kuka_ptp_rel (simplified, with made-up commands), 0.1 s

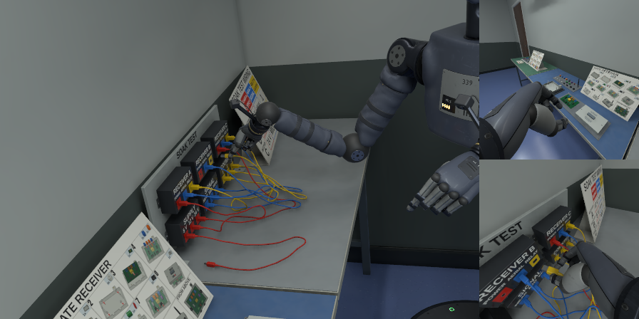R joints 21 19 21 100 -24 -94 100, 523 -569 192, 60 -19 -78, -45 -88 -13, 2, tips 19 34 124, 18 58 125, 7 45 63, -10 43 56, -22 42 51. L joints 31 25 14 128 39 -98 47, 533 277 384, 41 -52 -75, -89 -40 -21, 11, tips 15 -28 124, 15 -65 126, 6 -43 74, -10 -40 66, -22 -39 59. Torso joints 758. Base. Camera 1181 953 953, -37 -82 -43, -87 47 -15

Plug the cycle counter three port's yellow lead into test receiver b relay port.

R: PTP_REL {A1 2.08, A2 -0.39, A3 -1.43, A4 -2.94, A5 -3.35, A6 -1.72, A7 2.11}
R: GRIP(0.0)
L: GRIP(10.9)
